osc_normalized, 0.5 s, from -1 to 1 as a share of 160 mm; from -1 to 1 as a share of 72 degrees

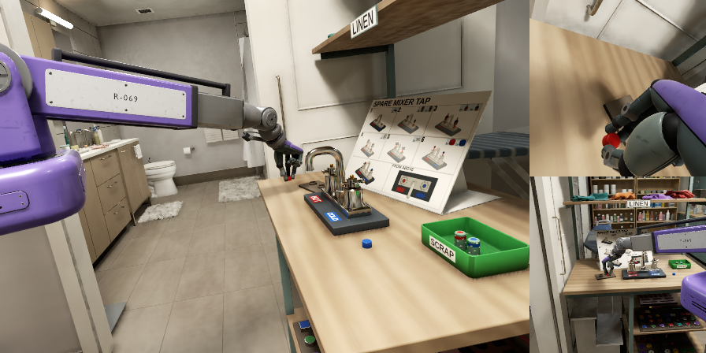R 716 207 62, 0 0 -100, 92 39 0, 11, tips 15 34 122, 24 60 122, 6 59 123, -8 28 65, -17 31 56. Base. Camera 180 -666 304, 45 87 -22, 87 -48 -13

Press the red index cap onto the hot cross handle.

[0.093, -0.598, 0.311, 0.000, 0.000, 0.000, 1.00, 0.005, 0.008, -0.001, 0.000, -0.008, -0.007, 0.001, -0.008, -0.003, 0.000, 0.000, 0.000, 0.000, 0.000, 0.000, 0.000, 0.000, 0.000]
